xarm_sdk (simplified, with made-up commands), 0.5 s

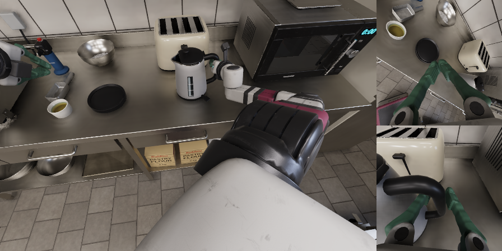R 386 -653 146, 67 -64 -38, -73 -64 -23, 23. L 648 -116 318, 48 -56 -67, 10 -72 68, 0. Camera 96 -62 600, 33 -44 -84, -80 -60 0
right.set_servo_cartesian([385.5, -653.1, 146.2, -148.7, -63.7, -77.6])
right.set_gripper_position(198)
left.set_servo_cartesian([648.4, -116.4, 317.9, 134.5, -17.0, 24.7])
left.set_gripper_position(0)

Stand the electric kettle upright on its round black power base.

right.set_servo_cartesian([383.8, -648.5, 183.8, -141.1, -61.1, -85.3])
right.set_gripper_position(1)
left.set_servo_cartesian([645.5, -112.6, 319.6, 134.3, -17.1, 24.8])
left.set_gripper_position(4)
